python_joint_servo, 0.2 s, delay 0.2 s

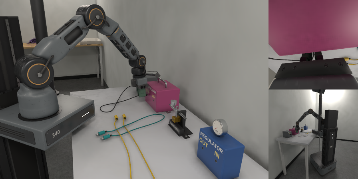R joints -65 46 90 -5 37 28, 293 480 63, 10 9 -99, 66 -75 0, 11. Torso joints 514. Base. Camera 710 -530 469, -39 86 -33, 91 42 0
arm.servo_j([-1.139, 0.811, 1.567, -0.093, 0.640, 0.484])
arm.gripper.move(0.011)
torso.move(0.514)
base.move(0.000, 0.000, 0.000)

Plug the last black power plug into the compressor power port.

arm.servo_j([-1.131, 0.834, 1.523, -0.098, 0.655, 0.479])
arm.gripper.move(0.000)
